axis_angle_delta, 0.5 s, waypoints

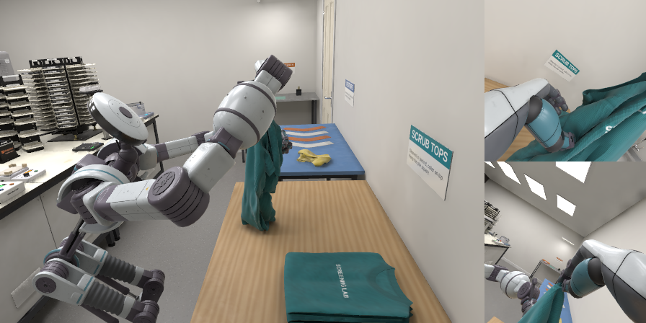R 721 -52 601, 6 71 -70, 7 70 71, 0, tips 18 51 153, 31 61 154, 6 59 153. L 754 -24 362, -25 -93 -26, -97 26 0, 53, tips 21 -21 153, 30 -95 154, 6 -95 154. Base. Camera 553 -1234 763, 6 94 -35, 99 -9 -7

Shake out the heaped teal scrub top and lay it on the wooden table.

right position: 0.0 0.0 0.0; rotation: 0.35 0.76 0.54 0.1; thumb: 0.8 3.5 -1.7; index: -0.3 -2.3 -1.1; middle: 0.1 -0.9 -0.5
left position: -0.2 -0.8 -0.1; rotation: 0.02 0.02 -1.00 3.3; gripper: 5.3; thumb: 0.0 0.0 0.0; index: 0.0 0.0 0.0; middle: 0.0 0.0 0.0
